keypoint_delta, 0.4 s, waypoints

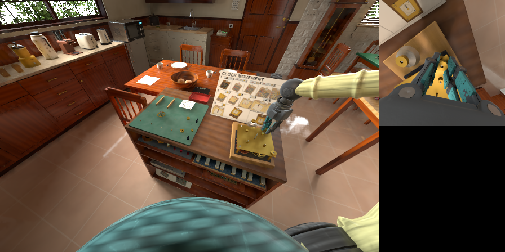R 427 497 470, 1 100 -1, 41 -1 -91, 20. Base. Camera 605, 0 71 70, 100 0 0

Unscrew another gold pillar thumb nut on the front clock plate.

R500501500483499509512500490 B500500500
